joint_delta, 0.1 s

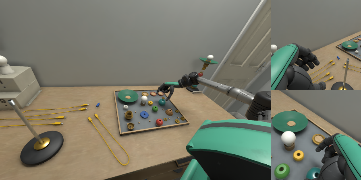R joints 89 101 -89 74 140 -58 -36, 425 -596 95, 2 43 -90, 100 -2 1, 46, tips 15 5 124, 15 88 126, 7 44 74, -10 40 66, -22 39 59. L joints 76 47 -23 81 108 -88 -4, 563 209 326, -21 -57 -79, -73 63 -26, 39, tips 15 -20 124, 21 -74 125, 4 -74 125, -12 -75 122, -27 -77 109. Torso joints 165. Base. Head -41 24. Camera 172 -61 474, 58 -60 -55, -64 -76 15

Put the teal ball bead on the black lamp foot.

R493462474408542477435501t500500500i500500500m500500500r499500500l500499500 L500500500500500500500499t500500500i500501500m500500500r500500500l500500500 B500500500
